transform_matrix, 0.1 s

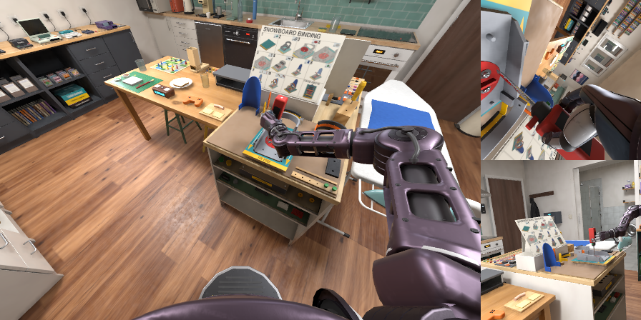R 684 -137 179, 86 -48 -18, 49 87 -1, 36, tips 17 13 105, 20 62 105, 5 61 105, -8 36 47, -18 35 43. Base. Head 0 50. Camera 129 -2 576, 64 0 -77, 0 -100 0
matrix: -0.158 0.490 0.857 0.684 0.081 0.872 -0.483 -0.137 -0.984 -0.007 -0.178 0.179; gripper: 0.036; thumb: 0.017 0.013 0.105; index: 0.020 0.062 0.105; middle: 0.005 0.061 0.105; ring: -0.008 0.036 0.047; little: -0.018 0.035 0.043
base: 0.000 0.000 0.000
head: 0.004 0.878

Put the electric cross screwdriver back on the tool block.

matrix: -0.157 0.491 0.857 0.684 0.082 0.871 -0.484 -0.137 -0.984 -0.006 -0.177 0.179; gripper: 0.021; thumb: 0.016 0.042 0.097; index: 0.018 0.048 0.102; middle: 0.005 0.048 0.101
